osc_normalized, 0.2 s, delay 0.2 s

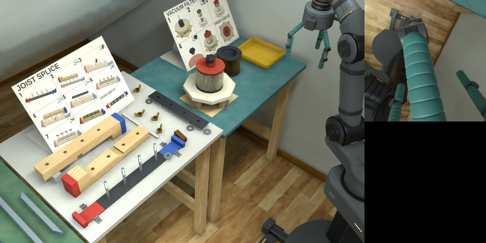R 43 -424 291, 0 0 -100, 0 -100 0, 128. Base. Camera 895 528 1107, -26 -68 -69, -93 36 -1

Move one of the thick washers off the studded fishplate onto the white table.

[0.000, 0.000, 0.000, 0.000, 0.000, 0.000, -1.00, 0.147, -0.293, 0.000]
